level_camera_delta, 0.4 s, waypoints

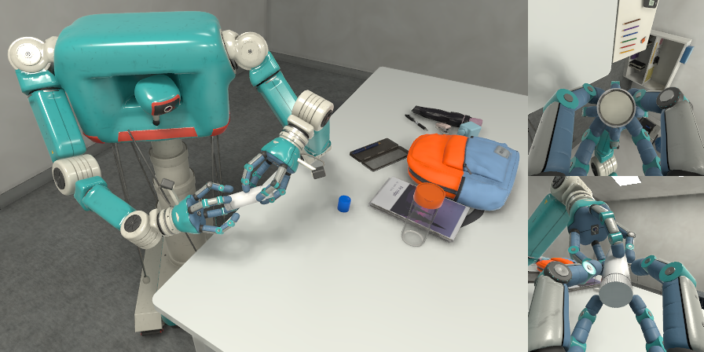R -70 506 550, 94 -34 5, 23 53 -81, 45, tips 0 -29 123, 30 0 123, 0 30 123, -30 0 123. L -16 484 556, -56 60 -56, 39 -41 -83, 33, tips 0 23 122, 23 0 122, 0 -23 123, -23 0 123. Camera 678, 0 62 79, 100 0 0

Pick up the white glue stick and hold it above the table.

R516494501500500500485t500508500i492500500m500492500r508500500 L500500500500500500485t500493497i488498496m499515493r515498493
